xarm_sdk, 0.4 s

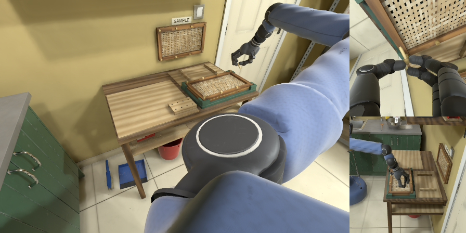R 176 -1204 133, 38 -28 -88, 86 46 22, 3, tips 0 -15 159, 15 12 160, -15 9 159. Base. Head -63 42. Camera 87 -85 583, 34 -66 -67, -89 -45 0
arm.set_servo_cartesian([175.9, -1203.9, 133.2, 166.1, 24.7, 112.5])
arm.set_gripper_position(19)
arm.move_thumb(0.0, -15.4, 159.5)
arm.move_index(15.2, 12.0, 160.2)
arm.move_middle(-15.2, 8.8, 159.4)
base.move(0.0, 0.0, 0.0)
head.move(-62.9, 41.8)

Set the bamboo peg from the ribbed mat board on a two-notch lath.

arm.set_servo_cartesian([144.0, -1183.9, 132.8, 153.9, 39.0, 106.3])
arm.set_gripper_position(0)
arm.move_thumb(0.0, -12.9, 158.4)
arm.move_index(15.2, 7.7, 158.3)
arm.move_middle(-15.2, 9.5, 159.2)
